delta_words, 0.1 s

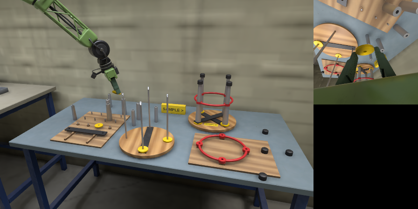R -218 367 1111, 28 95 12, -39 0 92, 46. Base. Camera 584, -1 37 93, 100 2 0

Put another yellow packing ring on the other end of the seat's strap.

R right 34 up 20 near 10 tipaway 2 cw 10 tipright 5 close 10 B500500500
